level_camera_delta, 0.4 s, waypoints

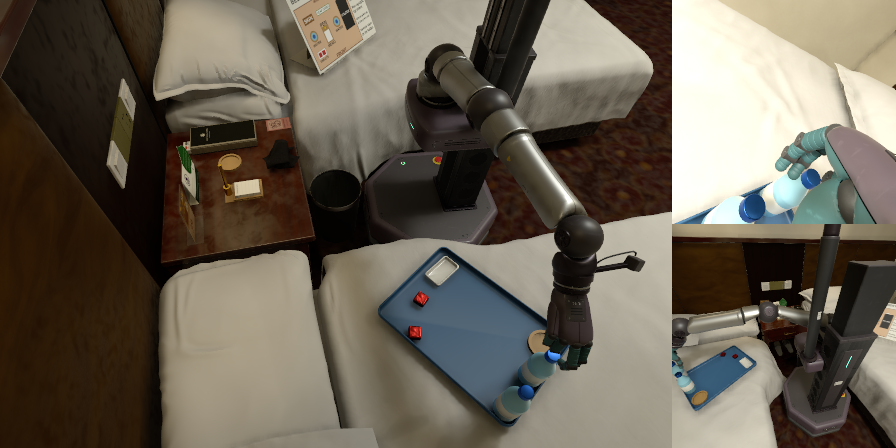R 444 811 298, 7 100 -4, -9 -3 -100, 54, tips 15 12 125, 24 81 125, 6 82 125, -10 40 66, -22 39 60. Base. Camera 1546, -1 80 59, 100 1 0

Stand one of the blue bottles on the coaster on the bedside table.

R503547496499500500489t500505500i500495500m500495500r500500499l501500500 B500500500
